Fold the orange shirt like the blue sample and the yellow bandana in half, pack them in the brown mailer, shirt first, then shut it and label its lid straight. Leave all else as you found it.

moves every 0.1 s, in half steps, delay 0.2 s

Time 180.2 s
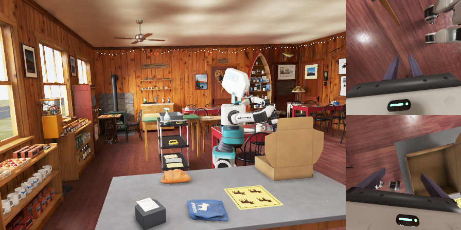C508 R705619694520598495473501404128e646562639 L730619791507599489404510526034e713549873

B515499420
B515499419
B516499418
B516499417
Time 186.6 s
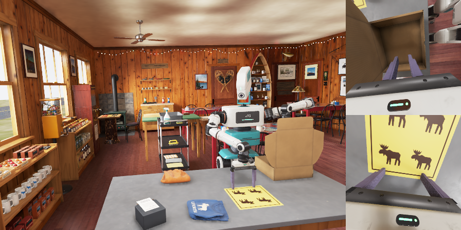C508 R606669595500600500401500487128e567584657 L703619662492599489488510599034e772549709

R501506502
R498504507
R497504516
R497504525
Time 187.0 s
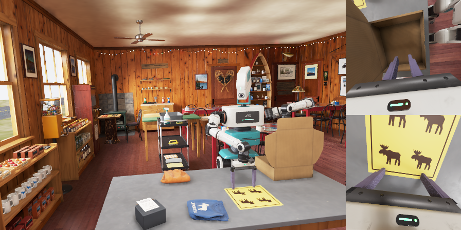C508 R606669595500600499401500487128e567584657 L703619662492599489488510599034e772549709

R492504535
R490504542
R492504546
R492504548
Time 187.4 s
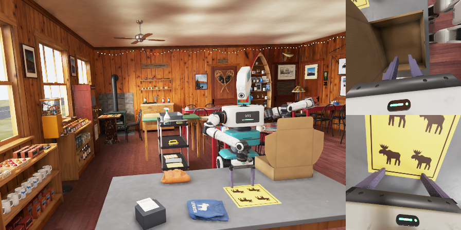C508 R605669601500600499401500487128e562584659 L703619662492599489488510599034e772549709

R492504548
R492504548
R492504548
R491504548
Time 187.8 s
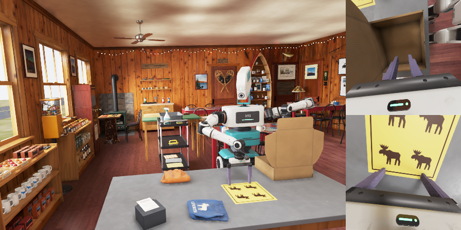C508 R604668611500600499401500487128e553583662 L703619662492599489488510599034e772549709

R491504548
R491504550
R493504550
R492504548
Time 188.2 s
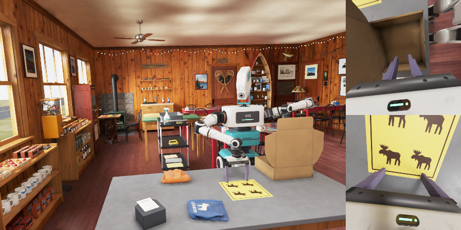C508 R602668621500600499401500487128e546582666 L703619662492599489488510599034e772549709

R491506548
R491504550
R491504550
R491504550
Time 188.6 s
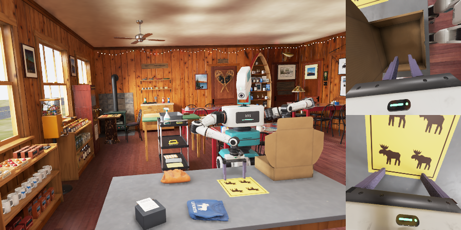C508 R601668631500600499401500487128e540582670 L703619662492599489488510599034e772549709

R491504550
R492504548
R492504548
R491504548
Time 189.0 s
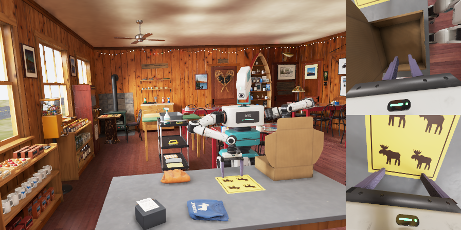C508 R599668641500600499401500487128e535582675 L703619662492599489488510599034e772549709

R491504550
R493504550
R493504550
R491504548
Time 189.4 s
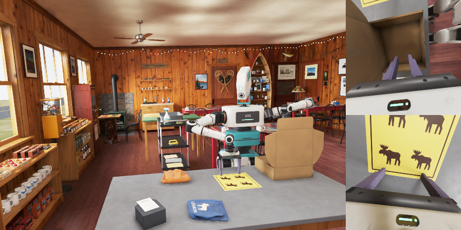C508 R598668651500600499401500487128e531582679 L703619662492599489488510599034e772549709

R491504548
R494504545
R495504538
R496504529
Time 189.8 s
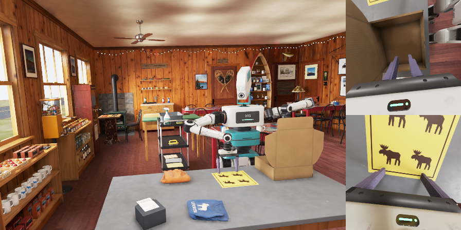C508 R597668661500600499401500487128e528582684 L703619662492599489488510599034e772549709

R495504521
R496504512
hold
hold
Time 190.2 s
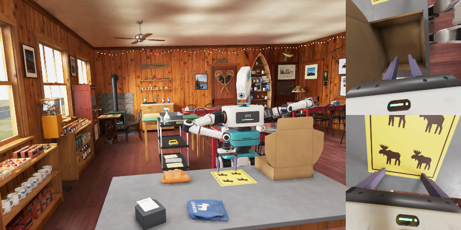C508 R596668666500600499401500487128e526582686 L703619662492599489488510599034e772549709

R496492501503500501490 L490502497500500500505
R496478500503500501490 L481502494
R496458495500500500460 L472504494503500501500
R493446492499496498460 L465506492
